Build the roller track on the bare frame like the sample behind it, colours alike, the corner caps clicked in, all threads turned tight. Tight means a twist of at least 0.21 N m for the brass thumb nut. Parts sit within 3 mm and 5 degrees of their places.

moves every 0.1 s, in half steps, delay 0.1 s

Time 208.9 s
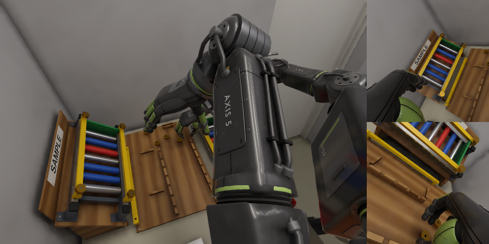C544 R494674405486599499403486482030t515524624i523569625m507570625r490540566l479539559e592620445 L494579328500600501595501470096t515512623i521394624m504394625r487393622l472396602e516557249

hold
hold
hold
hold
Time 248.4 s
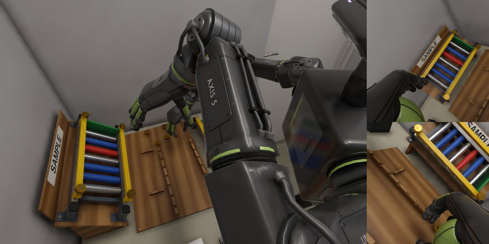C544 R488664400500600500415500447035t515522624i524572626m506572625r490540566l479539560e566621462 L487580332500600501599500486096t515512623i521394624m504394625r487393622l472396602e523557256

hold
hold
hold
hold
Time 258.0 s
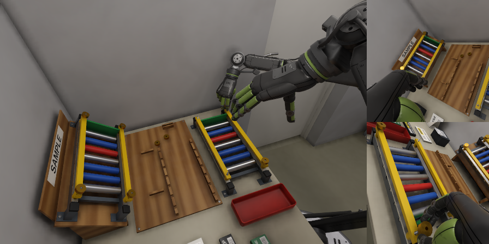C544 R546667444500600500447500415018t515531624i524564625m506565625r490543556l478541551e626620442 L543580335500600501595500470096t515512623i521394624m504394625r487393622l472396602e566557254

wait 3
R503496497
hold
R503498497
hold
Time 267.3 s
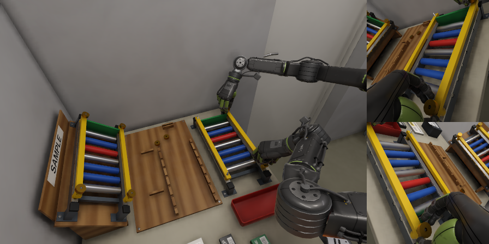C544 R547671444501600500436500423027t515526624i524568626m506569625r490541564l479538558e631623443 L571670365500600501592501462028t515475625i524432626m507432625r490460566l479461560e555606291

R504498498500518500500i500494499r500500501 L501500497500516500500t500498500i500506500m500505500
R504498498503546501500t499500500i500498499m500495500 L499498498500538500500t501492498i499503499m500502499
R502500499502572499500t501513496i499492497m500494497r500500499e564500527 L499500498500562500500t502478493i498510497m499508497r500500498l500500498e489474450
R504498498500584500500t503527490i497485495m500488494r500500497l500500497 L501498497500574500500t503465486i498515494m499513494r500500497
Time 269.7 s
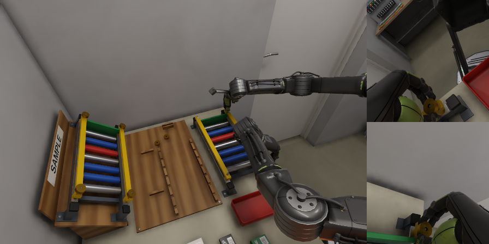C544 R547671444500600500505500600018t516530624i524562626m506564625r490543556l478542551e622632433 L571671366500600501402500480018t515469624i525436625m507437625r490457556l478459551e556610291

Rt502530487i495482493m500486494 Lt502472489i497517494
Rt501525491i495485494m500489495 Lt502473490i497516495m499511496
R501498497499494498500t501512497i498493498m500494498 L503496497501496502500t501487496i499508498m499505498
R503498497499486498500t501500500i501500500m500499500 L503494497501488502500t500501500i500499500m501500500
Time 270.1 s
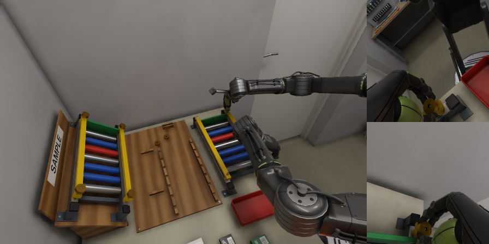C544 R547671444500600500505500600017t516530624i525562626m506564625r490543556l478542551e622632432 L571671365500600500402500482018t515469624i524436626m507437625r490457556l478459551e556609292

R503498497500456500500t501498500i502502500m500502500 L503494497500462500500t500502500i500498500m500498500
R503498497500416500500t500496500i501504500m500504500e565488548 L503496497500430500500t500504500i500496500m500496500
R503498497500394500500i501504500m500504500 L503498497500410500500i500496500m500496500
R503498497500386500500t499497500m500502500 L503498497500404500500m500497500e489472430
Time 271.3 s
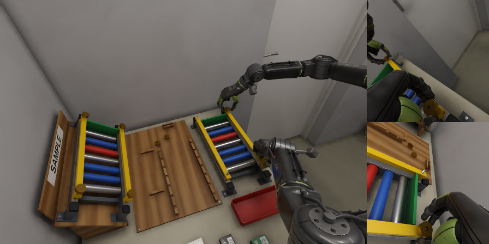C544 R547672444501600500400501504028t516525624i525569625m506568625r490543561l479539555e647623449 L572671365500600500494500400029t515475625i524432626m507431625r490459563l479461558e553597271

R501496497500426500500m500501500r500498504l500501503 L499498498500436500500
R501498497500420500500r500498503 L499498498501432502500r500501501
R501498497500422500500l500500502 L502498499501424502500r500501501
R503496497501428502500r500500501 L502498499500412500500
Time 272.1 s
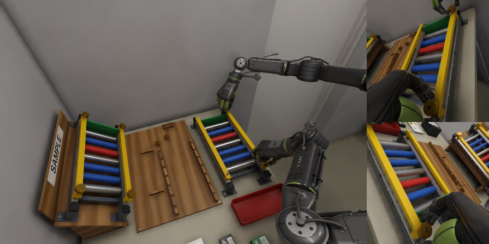C544 R547672444500600500436500423029t515525624i524569625m506569625r490540566l478540559e632622444 L571670365500600501586501449029t515475625i524432626m507431625r490460566l479461560e557620283

L501498497498496501500
R501500497t500501500
hold
Rm500499500 Lt500498500i500502500m499501500
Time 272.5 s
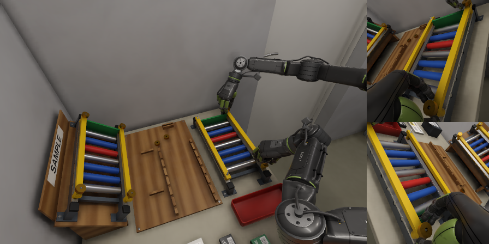C544 R547671444500600500436500423029t515525624i524569625m506569625r490540566l479539560e631622444 L571670365499600501590501457029t515475625i524432626m507431625r490460566l479461560e558620286

R502496499500506500500t500505500i500496500m500495500 L501498497500504500500t500494500i500506500m499505500
R502496499500512500500 L501500497500512500500i500506500
R502498499501536502500t500505500i500496500m500495500 L500500496499532498500t500499500i500506500m500505500
R501498497502566499500t499500500i500496500m500500499 L498500496499556498500t500497499i500502499m501500500
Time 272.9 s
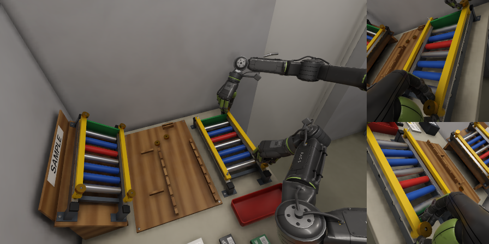C544 R547672444501600500433500426023t515528625i524566625m506566626r490540566l479539560e632622444 L571671365499600501588501453023t515473625i524436626m506435625r490460566l479461560e557620285

R503496497500582500500t500506498i500497499m500496498l500500499 L500500496500572500500t501482495i499509497m500506498r500500499l500499499
R503498497501584502500t502521493i498491497m499489495r500500498l500501498 L503498497500574500500t503468488i498515494m499512494r500500497l501500497e489470444
R501498497501580502500t505533487i497485495m499483493r500500497l501500497 L501498497500570500500t504461482i497521492m499517492
R501496497498580501500t506537482i497482493m499480491r500500497l501500497 L501498497502568499500r500500497l501500497e493460468
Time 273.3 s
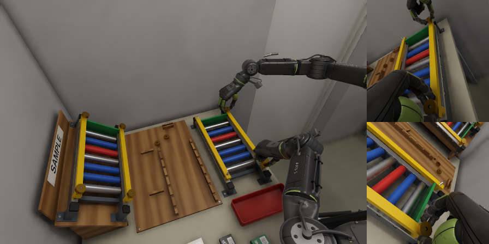C544 R547672444501600501404501473020t514530624i524564625m506565625r490540566l479539559e645622449 L571671365500600500557500418019t515470624i525436626m506437625r490460564l479461558e555615274

R501496497498582501500t506536483r500500497l501500497 L501498497502570499500t504464483i495522492r500500497l501500497
R501496497500582500500i497482493r500500497 L501498497500572500500t503466484i494520492e492442492
R499496498500580500500r500500497l500500498 L501498497500570500500t503469487i495518493m500514494r500500497l500500498
R499496498500578500500r500500497l500500498 L499498498500564500500t502472489i497517494m500512495l500500498
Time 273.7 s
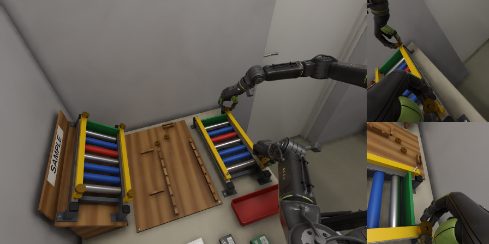C544 R547672444501600500405501532017t515532624i524564625m506564625r490540562l479539555e646623449 L571671365500600500507500400017t516469624i524437626m506437625r490460561l480461555e553604269

R499496498500574500500t505534484m500482492l500501498 L499498498500562500500t501474490i497516494m500511495r500499497
R499496498500576500500t504533485i497483494m500483493r500501497l500501498 L500498500500564500500t500476491i497515495m500510496l500499498e503542512
R499496498500586500500 L502498499500574500500t500478492i497514495m500509496e508574518
R499496498500594500500t504531486i497484494m499484493l500501498 L501498497502584499500i497515495m500508497r499499499
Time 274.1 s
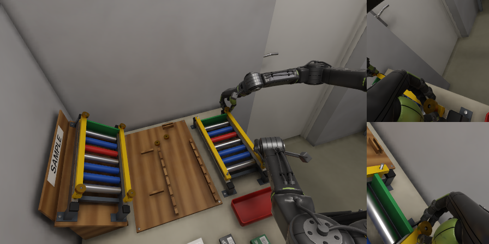C544 R547672444500600500432500574018t515531624i524564625m507564625r490540559l479540553e637628444 L571671365499600500465499406018t517469624i525436626m506437625r491459558l479461553e553604272

R499496498502586499500t504530487i497485495r500501499 L502498499500592500500m500509496r499499499l500499499
R502496499502572499500t504529488l500501499 L502496499500596500500t500476491i497517494m500510496
R502496499500546500500m499485493r499501499 L502496499500588500500t500475491m500511496r500499499l500499499
Rr499501499 L504496498500574500500t500474490i496518493m500511495r500498499e514498577
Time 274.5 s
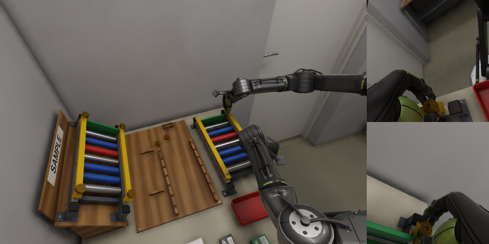C544 R547672444500600501496499600018t515531624i524564625m507564625r490542557l478541551e623631435 L571671365500600501412500453018t517469624i525436626m505437625r490458557l478459551e555613283

L504496498498546501500t499475490l500499500
L503496497498518501500i496517494
hold
Lt500473490i496518494
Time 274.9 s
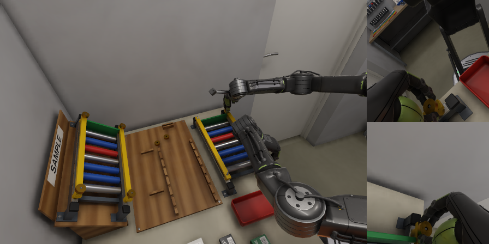C544 R547672444500600500504500600018t515531624i524564625m506564625r490542556l478541551e621631433 L571671365501600500401501487018t516469624i525436626m505437625r490457556l478458551e557613293

hold
hold
R502496499500494500500t503518494i499491497m500491496 L502496499500492500500t500484495i498511496m501507497
R502496499500478500500t500503499i500498499m500498499 L502496499500478500500t500497499i500502499m500501499
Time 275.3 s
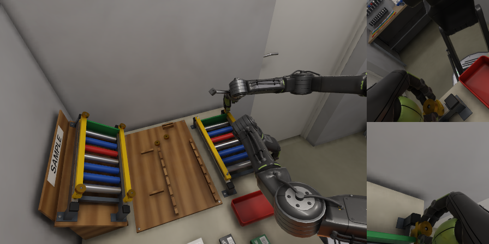C544 R547672444500600500503500600018t515531624i524564625m506564625r490542556l478541551e622631433 L571671365500600500401500487018t515469624i524436626m505437625r490457556l478458551e557613293

R502496499500442500500t500498500i500502500m500502500 L502496499501448502500t500501500i500498500m500498500
R502496499500406500500t499497500i499504500m500504500 L501498497501418502500t500503500i500496500m499496500e485496426
R503498497500388500500t500497499i500505500m500504500 L503498497500404500500t500504500i500496500m500496500
R505498496500386500500i500501500m500502500e580474548 L502498495500404500500
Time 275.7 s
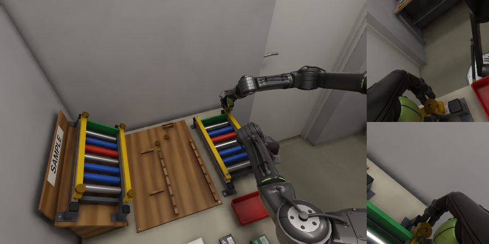C544 R547671444500600500463500593024t516527624i524566625m506566625r490542556l478541551e631630440 L571671366499600500412500452023t515472625i525434626m505435625r490457556l478458551e555613283

R503496497500402500500 L503498497502416499500m500499500e491462445
R501496497498418501500t500499500i500499500r500498503l501498502 L501498497502428499500r500502503l501502502
R501498497498424501500r501497503l501498503e528472518 L500498496500434500500i499500500m501500501r500501503l500501503
R501498497499424503500t500500501i500501500r500499505l500499505 L503500497500436500500r500502506l501502506e500494485
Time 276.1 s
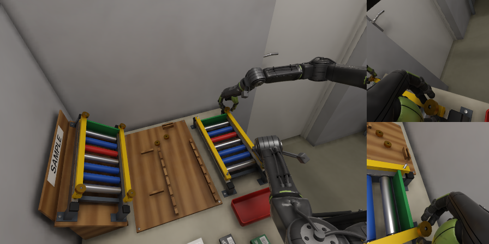C544 R547672444501600500407501537027t515525624i524567625m506568625r490541558l478540552e645625448 L571671365499600500465500406029t515475624i525431626m505432625r490458557l478459552e553606271

R502496499501424502500r500500504l500499504 L504498498500436500500i499501499r500501504l500500504e505540481
R502498499500424500500r500499503 L501498497500434500500l500500502
R501496497500422500500r500500502l501500502 L501498497502432499500r500500502l500500502
R501496497500422500500r500500502l501500502 L500498500503430501500r500500502
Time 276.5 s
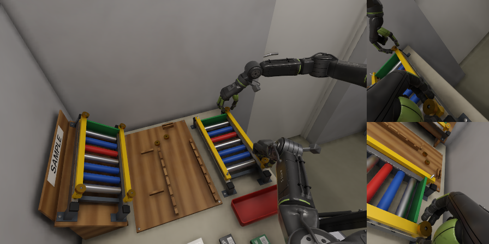C544 R547672444501600500402501480028t515525624i524568625m506568625r490540562l478539557e646621450 L571671365500600499513500401029t515475624i524432625m506432626r490459562l478460556e554610268

R501496497500422500500r500500502 L500498500501428502500r500500502
R501498497500426500500r500500502l500500502 L502498499500418500500r500500502l501500501
R501498497499436503500r500500502 L502498499500410500500
R500496496501462502500 L502498499500416500500e515530570
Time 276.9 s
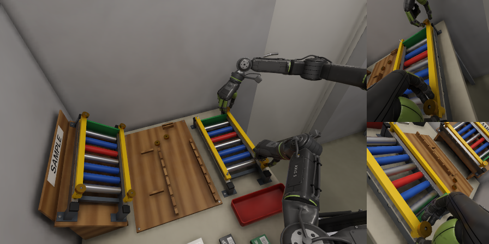C544 R547672444501600500428500431028t515525624i524568625m506568625r490540565l479539559e636622446 L571671365500600500566500425029t515475624i524432625m506432626r490459565l479460558e556619273

R501496497500486500500 L502498499500432500500r500501501l500501501
L503498497499462503500
L503498497498488501500
L501498497
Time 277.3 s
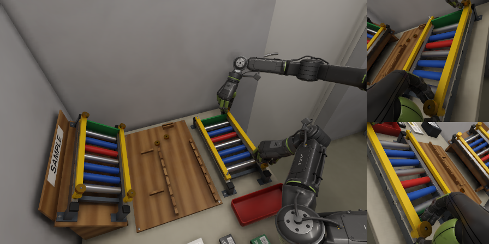C544 R547672445500600499436500423028t515525624i524568625m506568625r490540566l478539559e631621444 L571671365499600501590501457029t515475624i524432625m506432626r490460566l478461559e559624285

hold
hold
hold
R503496497 L502498499
hold
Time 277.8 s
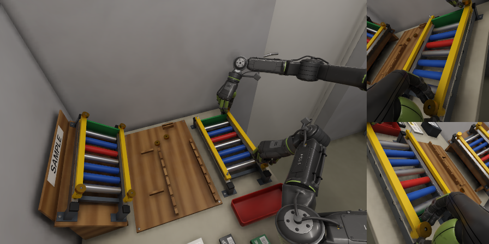C544 R547672444500600499436500423028t515525624i524568625m506568625r490540566l478539559e631621444 L571671365500600500590500457029t515475624i524432625m506432626r490460566l478461560e559624285

hold
hold
R502498499502508499500t500505500i500496500m500495500 L501498497500508500500t500495500i500504501m500506500
R502498499502520499500 L501498497501520502500
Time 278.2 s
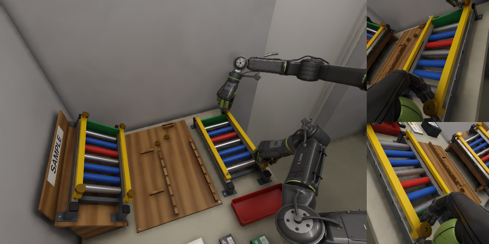C544 R547672444500600500436500423028t515525624i524568625m506568625r490540566l479539559e631621444 L571671365500600500590500457029t515475624i524432625m506432626r490460566l478461560e559624285

R504498498500548500500t500505500m500495500 L501498497500542500500t500495500i500505500m500506500
R503498497501574502500t500501500i499500500m501500500 L500498496500564500500t500493498i500504498m500504498
R503496497501584502500t502515495i499494498m500494497r500501499l500500499 L501498497500572500500t501478493i499510496m500510495r500500498l501499498e484470439
R502496495500582500500t504529489i498487496m499487494r500500497l501500497 L501498497502572499500t503466485i497516494m499516491r500500497
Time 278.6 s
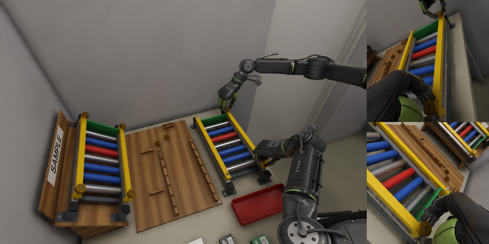C544 R547672445501600501414501449022t514528625i524566625m506565626r490540566l479539559e640622448 L571671365500600500573500432022t516473625i524436626m506437626r490460566l478461560e557621278

R502496495498580501500t506537482i498481493m499482491 L501498497502570499500t503463483i497518494m499518491r500500497l501500497
R500496496499580503500t506535483i497481493r500500497l501501497 L501496497500568500500t502466485i497516494m499517492r500500497l501500497e491462469
R499496494501584502500t507535483i497481493m500482491r500500497l501501498 L501496497500570500500t502464483i497518493m500518491r500500497e488438488
R499496494500586500500r500500497l500500498 L499498498500572500500r500500497l500500498
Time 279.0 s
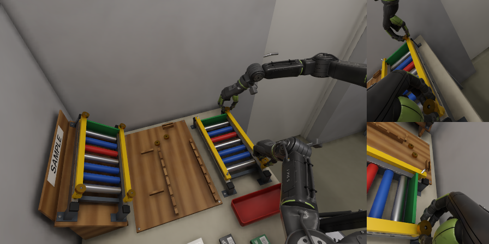C544 R548672445500600500401500516017t514532623i524565625m506564625r490540562l479540556e648621450 L571671365500600499522500402018t517470624i524437625m505438625r490460562l479461556e555614269

R498496495500582500500r500500497l500500498 L499498498502572499500t502466484m500517492r500500497l500500498
R498496495500578500500 L499496498502568499500t501467485i498517494l500500498
R498496495500578500500t507534484m497482492r500501497l500501498 L499496498500566500500t501468486m500516493r500499497l500499498
R498496496500584500500 L500496500500572500500t500469487i497516494l500499498e507552525
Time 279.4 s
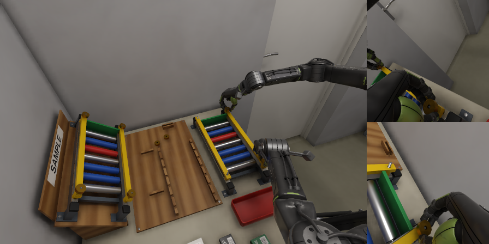C544 R548672444500600500429500570017t514532624i525564625m508563625r490540559l479540554e642625447 L571671365500600500470500405017t517469624i524437625m505438625r490460559l479460553e553605269

R497496497500592500500t507533485i497483494m498483493l500501498 L500496500500580500500t500471487m500515493e512570536
R497494499502590499500t507532485m500485493r500501499 L502496499500586500500t500472488i497515495m499515493r499499499l500499499
R499494498501578497500t507532486m501486494l500501499 L502496499500592500500t499473489
R499496498499558498500i497484494r499501499 L500496500500592500500r500498499l500499499
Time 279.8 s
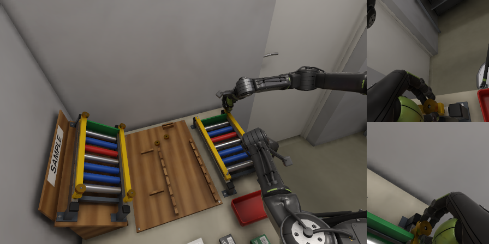C544 R547672444500600500485500599017t514531624i524564625m505562625r490541557l478541552e628629438 L571671365499600500421500439018t517469624i524436625m506437625r490459557l478459552e555615277

R499496498500528500500t507531487i497484495r499501499 L502496499500580500500i497515495
L502496499498558501500t499474490m500514494e513494560
L502496499498528501500
Rt506530488i498485495m499487494r500501499
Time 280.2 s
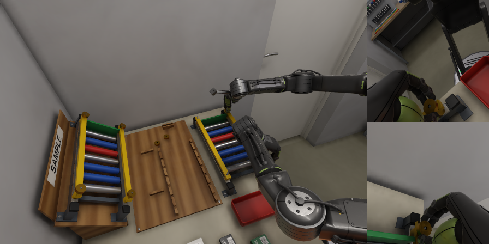C544 R547672444500600500504500600018t515531624i524564625m506562625r490542556l478542551e622630434 L571671365500600501401500486018t517470624i525436625m506437625r490457556l478458551e558615292

Rt506529488m499488494 L501496497500502500500
Rt506528489i498486495
Rt506527489m500489495
R499496498499498498500t503516495i499492497m500494497 L502496499498496501500t499485496i498508498m500508497
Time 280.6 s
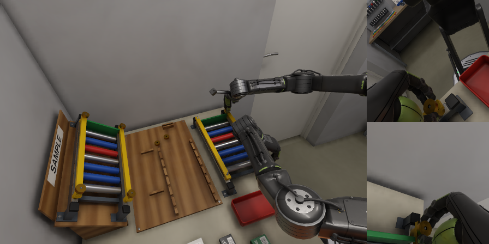C544 R547672444500600500504500600017t515531624i524564625m505562625r490543556l478542551e622630434 L571671365501600501401501487018t516470624i525437625m506437625r490457556l478458551e558615293

R499496498499490498500t500502500i500499500m500499500 L502496499498490501500t500499500i500501500m500501500
R497496499500466500500t500498500i500502500m500502500 L501496497498468501500t500502500i500498500m500498500
R500496500500426500500t500497500i500504500m500504500e556488543 L501496497499434503500t500503500i500496500m500496500e487500440
R502498499501396497500t500497499i500504500m500504500 L501498497501410502500t500503499i500496499m500496499
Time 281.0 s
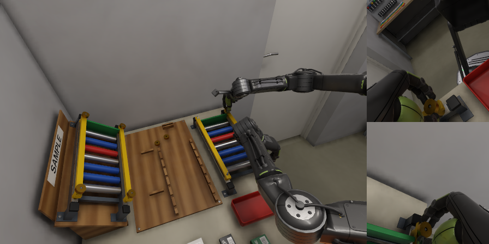C544 R547672444500600500485500599022t515528625i524566625m505564625r490543556l478542551e624630436 L571671366500600500405500469023t516472624i525434626m507435626r490457556l478458551e557616290

R505498496501386497500i500502500 L502498495500402500500e488490418
R505498496500390500500i500499500 L504500494500406500500t500502500i499500500r500501501l500501501
R504496498498402501500t500499500i500499500r500500501 L503498497502416499500t499501500r500503503
R502496499500412500500m501501500r500499502l500500503e536468523 L504498498502424499500r500502506l501502505
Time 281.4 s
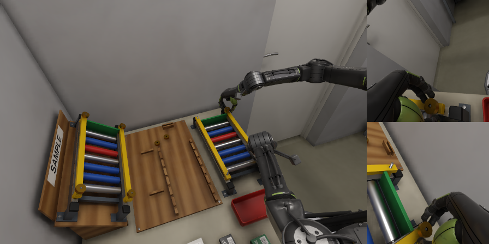C544 R547672444501600501417500556027t515525624i524568625m505567625r490543556l478542551e641626447 L571671365499600500448499415029t516475624i525431625m507431625r490458557l478459551e554613273

R502496499500416500500r500498506 L504498498502430499500t499500500r500501504e499492478
R503496501500420500500l501498505 L503498497500432500500r500500503
R501498502498424501500t500501500r500499503l500499503 L501498497500434500500r500500502l500500502
R500496500498424501500r500500502l500499502 L501498497500432500500
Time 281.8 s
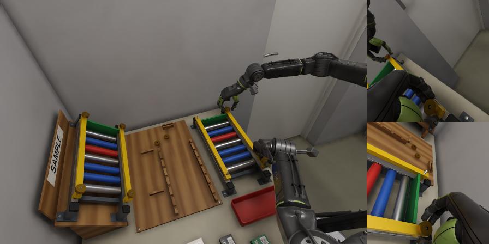C544 R547672444501600501400501498028t515524624i524568625m506568625r490541561l478540555e647620450 L571671365499600500498500400029t515475624i524432625m507431625r491460562l479461556e554611268

R499496498500422500500r500500502l500500502 L502498499502430499500r500500502l500500502
R501496497500422500500 L502498499503430501500r500500502
R500496496500424500500r500500502 L502498499500422500500l500500502
R500496496501432502500r500500502l501500501 L500498500500410500500r500500502e513536564
